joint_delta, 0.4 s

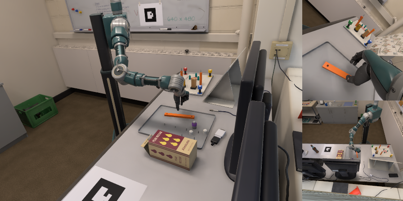R joints -6 52 23 71 87 -92 -94, 358 -508 809, 0 1 -100, 41 91 1, 42, tips 15 18 125, 23 75 125, 6 75 125, -10 40 66, -21 40 59. Torso joints 726. Base. Camera 174 -1490 1420, 2 87 -49, 99 -8 -10

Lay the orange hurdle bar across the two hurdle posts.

R530488467425483520430499t500500500i500500500m500499500r500500500l500500499 B500500500
